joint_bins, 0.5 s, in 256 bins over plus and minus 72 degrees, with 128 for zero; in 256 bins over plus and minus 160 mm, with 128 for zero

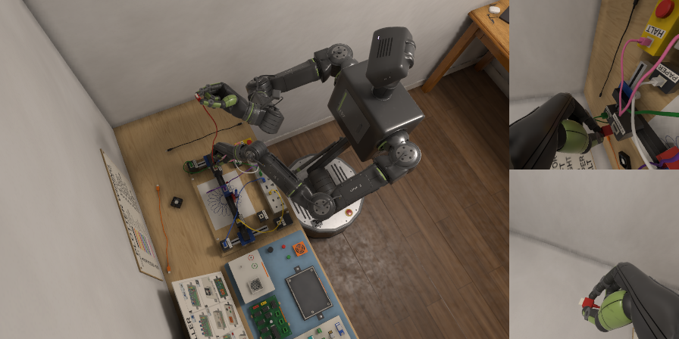R joints 79 7 -50 92 -43 -95 152, 606 -117 592, 90 4 42, 5 -100 0, 5, tips 17 32 125, 16 59 126, 7 45 65, -10 42 58, -22 41 53. L joints 71 7 -75 79 41 -53 -26, 603 -110 142, 69 11 -72, -9 99 7, 0, tips 15 -40 125, 16 -54 126, 6 -45 64, -10 -43 57, -22 -41 52. Torso joints 458. Base. Camera 728 442 1424, -18 -34 -92, -91 41 3

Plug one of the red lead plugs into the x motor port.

128 128 128 128 128 128 128 0 126 127 128 128 128 128 128 128 128 128 128 128 128 128 128 127 126 128 128 117 123 139 0 128 128 128 128 128 128 128 128 128 128 128 128 128 128 128 128 128 128 128
